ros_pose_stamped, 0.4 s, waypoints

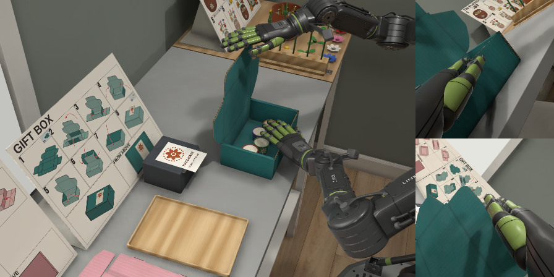R 605 -28 245, 35 28 -89, 68 58 45, 30, tips 56 104 74, 27 144 97, 5 154 102, -17 144 98, -40 123 85. L 474 21 2, 39 -29 -88, -67 57 -48, 30, tips 55 -104 74, 27 -144 95, 4 -153 102, -18 -145 97, -40 -123 85. Base. Camera 265 1055 948, 30 -70 -65, -91 -41 1
right_pose: {position: {x: 0.6054, y: -0.0276, z: 0.2451}, orientation: {x: 0.408, y: 0.883, z: 0.207, w: 0.101}}
right_gripper: {position: 0.0299}
right_thumb: {thumb_x: 0.0556, thumb_y: 0.1036, thumb_z: 0.0743}
right_index: {index_x: 0.0271, index_y: 0.1436, index_z: 0.0970}
right_middle: {middle_x: 0.0046, middle_y: 0.1535, middle_z: 0.1018}
right_ring: {ring_x: -0.0174, ring_y: 0.1444, ring_z: 0.0977}
right_little: {little_x: -0.0402, little_y: 0.1227, little_z: 0.0853}
left_pose: {position: {x: 0.4745, y: 0.0213, z: 0.0015}, orientation: {x: -0.410, y: 0.877, z: -0.220, w: 0.117}}
left_gripper: {position: 0.0299}
left_thumb: {thumb_x: 0.0554, thumb_y: -0.1041, thumb_z: 0.0743}
left_index: {index_x: 0.0267, index_y: -0.1444, index_z: 0.0952}
left_middle: {middle_x: 0.0042, middle_y: -0.1535, middle_z: 0.1017}
left_ring: {ring_x: -0.0179, ring_y: -0.1451, ring_z: 0.0972}
left_little: {little_x: -0.0401, little_y: -0.1226, little_z: 0.0854}
base: {forward: 0.0000, left: 0.0000, turn_left: 0.000}

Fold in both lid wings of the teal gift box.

right_pose: {position: {x: 0.5964, y: -0.0265, z: 0.2297}, orientation: {x: 0.409, y: 0.883, z: 0.207, w: 0.100}}
right_gripper: {position: 0.0298}
right_thumb: {thumb_x: 0.0559, thumb_y: 0.1039, thumb_z: 0.0745}
right_middle: {middle_x: 0.0039, middle_y: 0.1532, middle_z: 0.1021}
right_ring: {ring_x: -0.0173, ring_y: 0.1442, ring_z: 0.0977}
right_little: {little_x: -0.0402, little_y: 0.1228, little_z: 0.0852}
left_pose: {position: {x: 0.4713, y: 0.0226, z: -0.0154}, orientation: {x: -0.414, y: 0.879, z: -0.214, w: 0.104}}
left_gripper: {position: 0.0271}
left_thumb: {thumb_x: 0.0549, thumb_y: -0.1038, thumb_z: 0.0743}
left_index: {index_x: 0.0268, index_y: -0.1380, index_z: 0.1028}
left_middle: {middle_x: 0.0043, middle_y: -0.1532, middle_z: 0.1019}
left_ring: {ring_x: -0.0179, ring_y: -0.1451, ring_z: 0.0971}
left_little: {little_x: -0.0400, little_y: -0.1221, little_z: 0.0858}
base: {forward: 0.0002, left: 0.0001, turn_left: 0.000}
